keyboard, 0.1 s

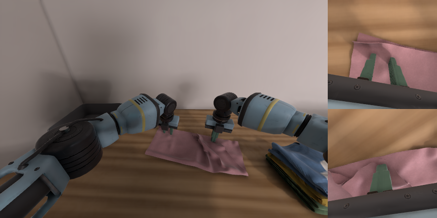R 251 406 403, -1 100 1, 94 1 -33, 0. L 23 405 457, 8 96 28, 95 1 -30, 29. Base. Head 0 30. Camera 1181, 0 50 87, 100 0 0

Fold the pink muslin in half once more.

R> d5 f1 s3 e1 L> x1
